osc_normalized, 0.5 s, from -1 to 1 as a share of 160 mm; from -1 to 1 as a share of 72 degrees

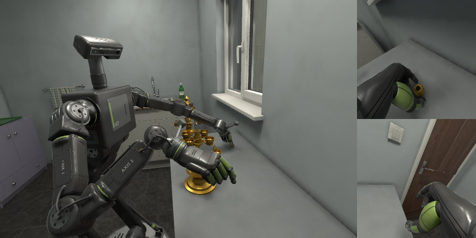R 553 -261 251, 43 16 -89, 86 -38 35, 41, tips 15 8 124, 15 85 125, 6 43 74, -10 40 66, -22 39 60. L 633 472 20, 34 0 -94, -1 -100 0, 25, tips 15 -18 124, 15 -74 126, 7 -43 74, -10 -41 66, -22 -39 60. Base. Camera 555 -708 572, -23 93 -28, 97 22 -8

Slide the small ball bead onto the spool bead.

[0.000, 0.000, 0.000, 0.000, 0.000, 0.000, 0.14, 0.000, 0.000, 0.000, 0.000, 0.000, 0.000, 0.000, 0.000, 0.000, 0.000, 0.000, 0.000, 0.000, 0.000, 0.000, 0.003, 0.000, -0.003, 0.000, 0.000, 0.000, 0.75, -0.002, -0.037, 0.000, 0.001, 0.066, 0.001, 0.000, 0.000, 0.000, 0.000, 0.000, 0.000, 0.000, 0.000, 0.000, 0.000, 0.000, 0.000]
